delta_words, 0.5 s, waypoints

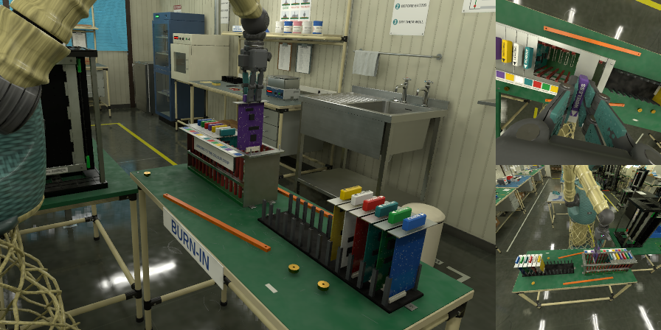R 21 186 1270, 0 100 0, 54 0 -84, 12. Base. Camera 538, 1 32 95, 100 -4 0

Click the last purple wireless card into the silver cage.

R right 1 down 86 away 1 close 12
